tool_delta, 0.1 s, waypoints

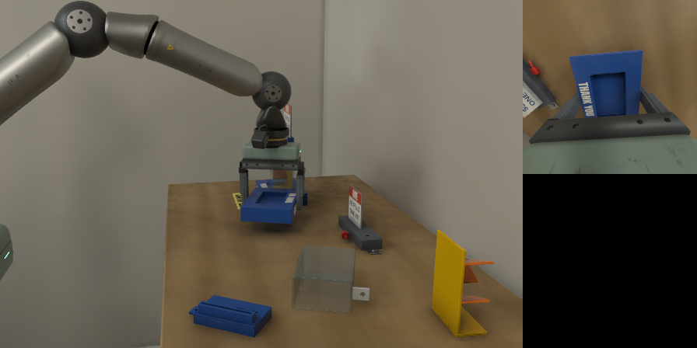R 18 320 1036, 0 100 0, -98 0 19, 100. Camera 371, 0 24 97, 100 1 0

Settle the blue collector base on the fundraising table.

R501499494500500455490
